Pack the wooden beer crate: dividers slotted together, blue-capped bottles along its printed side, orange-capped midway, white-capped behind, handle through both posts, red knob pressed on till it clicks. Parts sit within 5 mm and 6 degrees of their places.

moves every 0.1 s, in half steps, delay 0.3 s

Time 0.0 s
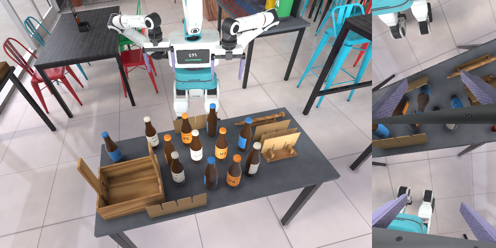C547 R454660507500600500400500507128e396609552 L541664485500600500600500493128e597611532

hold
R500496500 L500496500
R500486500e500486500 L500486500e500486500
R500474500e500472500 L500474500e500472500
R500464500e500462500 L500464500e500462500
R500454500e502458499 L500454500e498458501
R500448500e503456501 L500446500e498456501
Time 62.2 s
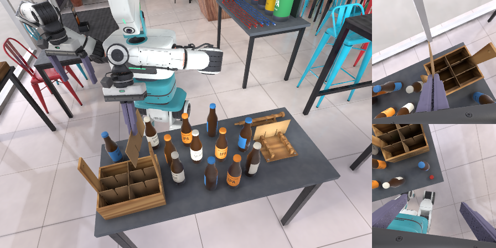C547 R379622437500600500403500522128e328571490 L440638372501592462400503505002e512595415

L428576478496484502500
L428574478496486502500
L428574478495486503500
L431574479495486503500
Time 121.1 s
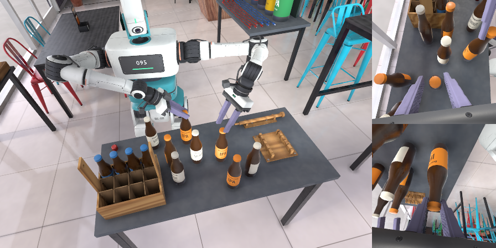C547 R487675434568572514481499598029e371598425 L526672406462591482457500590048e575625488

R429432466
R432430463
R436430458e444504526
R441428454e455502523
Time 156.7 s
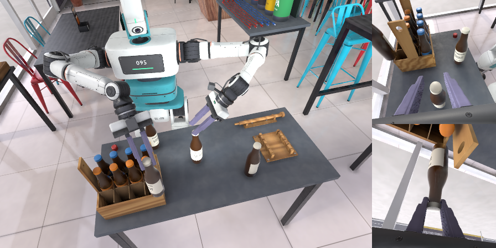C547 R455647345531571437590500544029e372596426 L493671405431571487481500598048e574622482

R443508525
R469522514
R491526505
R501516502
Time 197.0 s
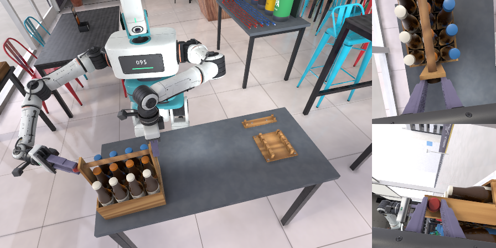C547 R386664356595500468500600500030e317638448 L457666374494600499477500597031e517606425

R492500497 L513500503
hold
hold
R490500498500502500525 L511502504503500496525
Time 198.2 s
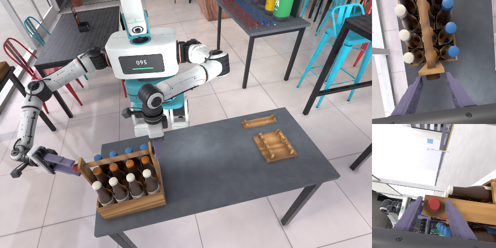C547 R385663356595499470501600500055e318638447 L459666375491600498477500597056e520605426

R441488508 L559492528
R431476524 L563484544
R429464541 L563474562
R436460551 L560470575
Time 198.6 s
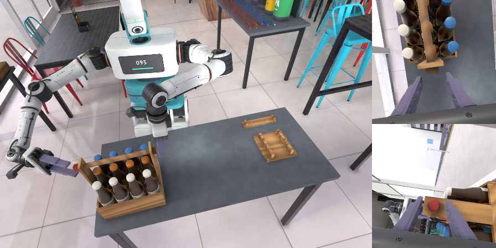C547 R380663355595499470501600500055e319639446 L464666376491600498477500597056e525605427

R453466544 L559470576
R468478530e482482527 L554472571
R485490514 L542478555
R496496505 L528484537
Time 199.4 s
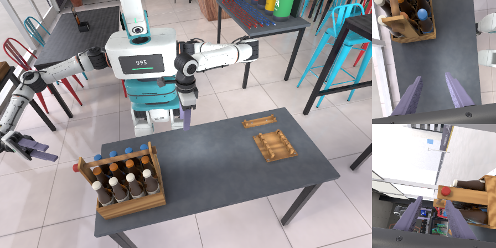C547 R361653367595499470501600500055e310633459 L487656401491600497477501597056e552604446

hold
hold
hold
R500502500
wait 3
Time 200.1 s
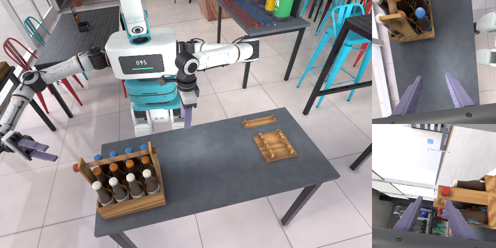C547 R361654367595499470501600500055e310633458 L487656402491600498477500597056e552604446

hold
hold
hold
hold
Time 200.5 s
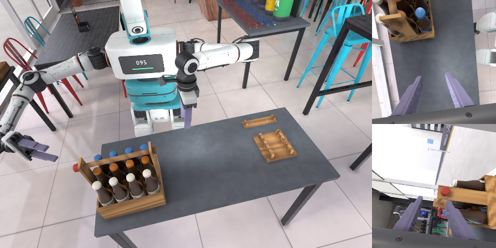C547 R361654367595499470501600500055e310633458 L487656402491600498477500597056e552604446

hold
hold
hold
hold
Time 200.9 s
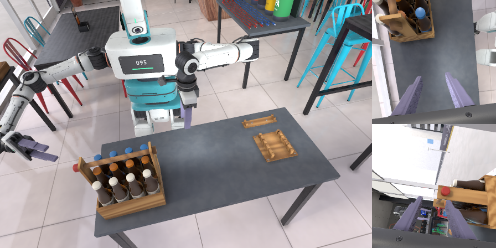C547 R361654367595499470501600500055e310633458 L487656402491600498477500597056e552604446

done
